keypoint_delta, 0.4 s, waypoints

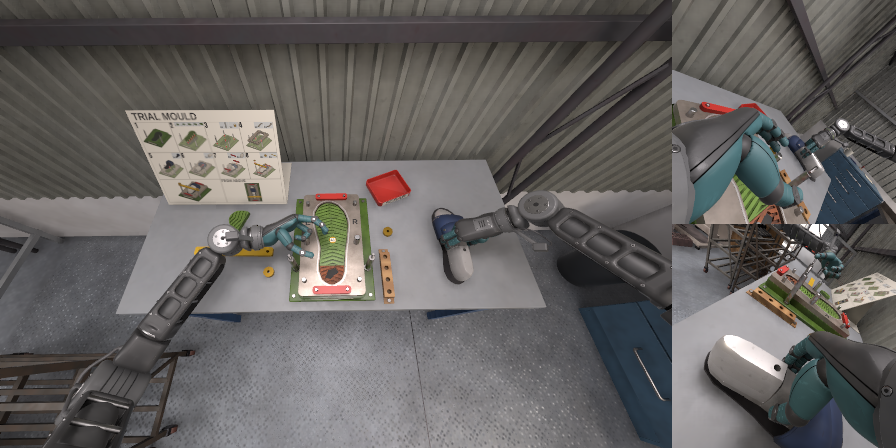R 372 643 254, 1 100 2, -100 1 1, 44, tips 14 17 124, 24 74 125, 7 77 126, -10 43 56. L -51 537 220, 88 18 -44, -45 -1 -89, 60, tips 15 -9 124, 24 -84 125, 7 -84 125, -10 -40 66. Base. Head 0 63. Camera 673, 0 89 45, 100 0 0

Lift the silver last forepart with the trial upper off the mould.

R500498508486501502516501501t504542485i498479495m498478492r500499500 L500500501499500496503500504t500500500i500500500m500500500r500500499 B500500500 E500500
